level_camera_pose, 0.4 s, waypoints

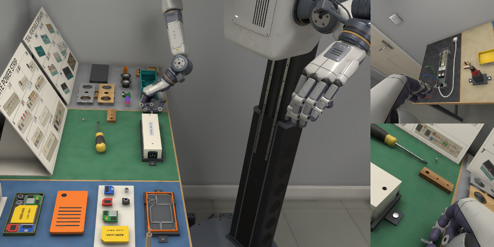R -53 841 1551, -3 98 -18, -99 -5 -15, 0, tips 17 35 106, 19 54 108, 6 43 69, -10 41 62, -22 40 56. L 284 380 771, 0 100 0, 78 0 62, 96, tips 15 12 123, 21 -106 124, 4 -106 125, -13 -107 122, -28 -104 102. Base. Camera 846, 5 49 87, 100 -10 0
R487710638497598482401495485000t500500500i500500500m500500500r500500500l500500500 L571595443500600500578500562096t500500500i500500500m500500500r500500500l500500500 B500500500

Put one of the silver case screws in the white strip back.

R486698635498599489405495468000t500502499i500498499r500499500
